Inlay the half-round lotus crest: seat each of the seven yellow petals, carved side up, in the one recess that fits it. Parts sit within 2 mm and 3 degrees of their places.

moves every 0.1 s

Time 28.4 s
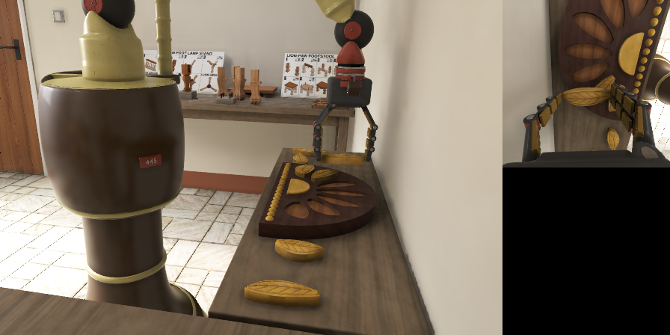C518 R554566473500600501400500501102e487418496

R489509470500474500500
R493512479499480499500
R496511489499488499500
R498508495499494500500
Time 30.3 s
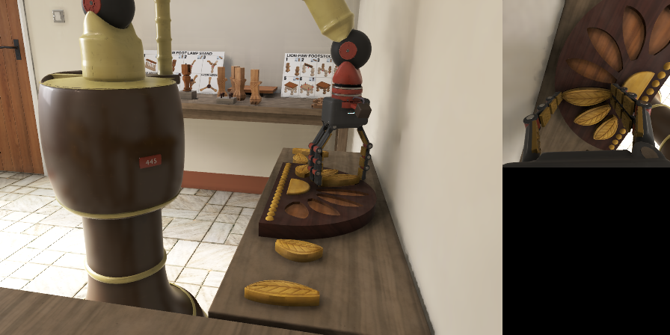C518 R551575465500600501403500475102e489424489

R499504500
R499502500
R499500500
hold
hold
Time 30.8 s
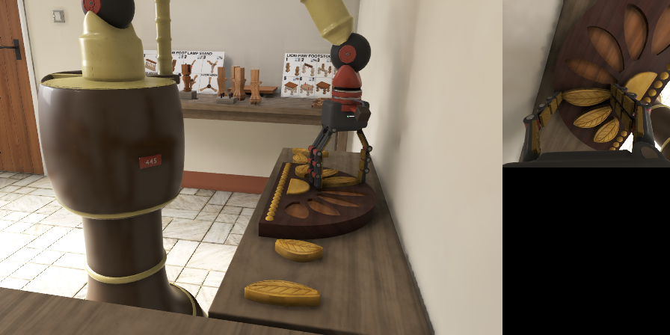C518 R551577465500600500403500475102e489425489

R499499500500500499510
R499499500500500500509
hold
Re505501498
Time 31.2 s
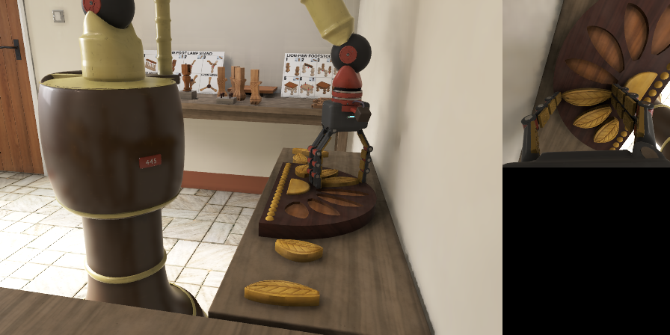C518 R551577465499600500403500475108e489426489

hold
hold
hold
hold
R498493501
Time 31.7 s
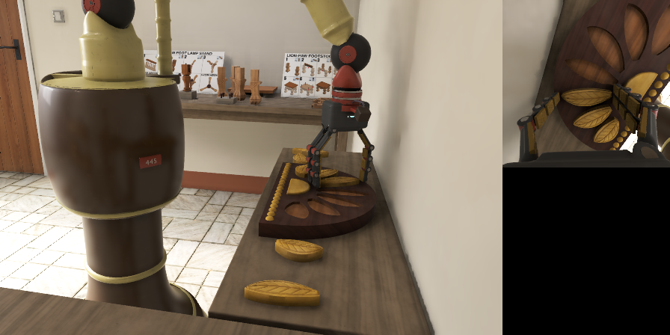C518 R551577465500600500403500475111e490425489

R498485502500500499460
R497476510500501499460
R494471520500503500460
R491476535500504500500
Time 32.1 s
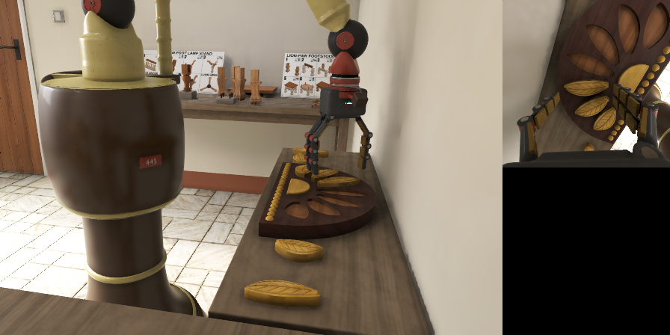C518 R550569469501600500403501477111e486418492

R489485546500503500500
R487494551501503501460
R488497551501504501460
R488498551501504500462
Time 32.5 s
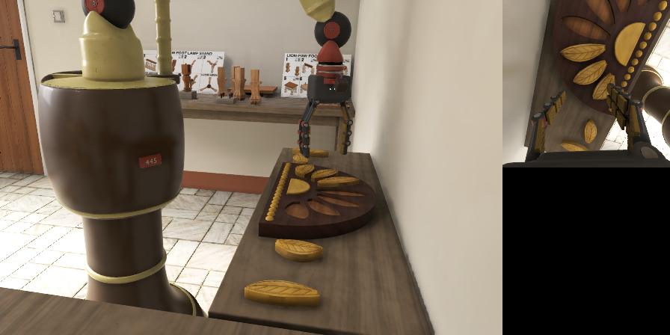C518 R545565490500600500402500483084e483412504

R487498552501504500500
R487498552501504500500
R487499551501504500500
R488502547501503500500
